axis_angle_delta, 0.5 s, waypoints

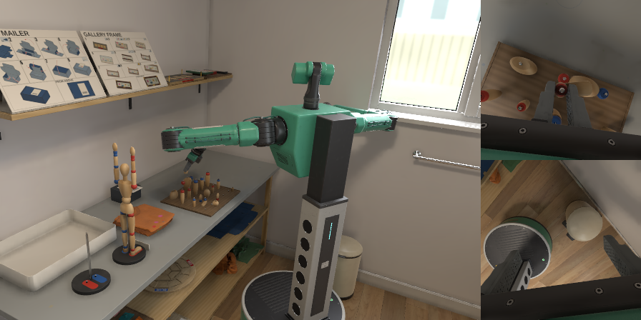R 420 -457 279, 0 0 -100, 0 -100 0, 110. L 566 407 158, 34 32 -88, 71 -71 1, 16. Base. Camera -1216 1160 927, 80 -50 -34, -51 -86 6

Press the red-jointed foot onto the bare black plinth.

right position: 0.0 0.0 0.0
left position: -11.9 -2.2 1.0; rotation: 0.04 -0.07 -1.00 26.2; gripper: 0.0
base: 0.0 0.0 0.0
